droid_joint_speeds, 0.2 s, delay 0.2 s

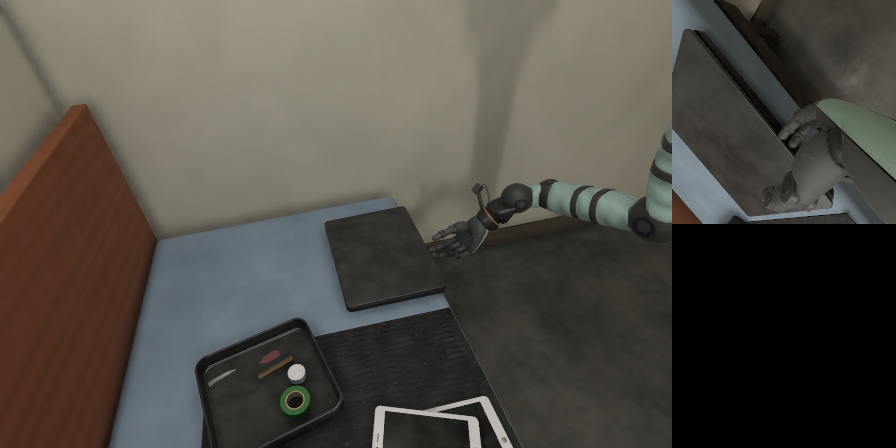R joints 39 -11 89 -61 -37 147, 398 1 59, 74 66 -11, 8 -25 -96, 63, tips 15 8 125, 24 87 125, 5 85 125, -11 40 66, -27 38 60. Torso joints 15. Base. Camera 246 802 828, 38 -66 -65, -90 -42 -9

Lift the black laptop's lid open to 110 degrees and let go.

[-0.36, -0.23, 0.06, 0.76, 0.42, -0.72, 0.51, 0.000, 0.000, 0.000, 0.000, -0.005, -0.001, 0.000, 0.000, 0.000, 0.000, 0.000, 0.000, 0.000, 0.000, 0.000, 0.000, 0.000, 0.000, 0.00]
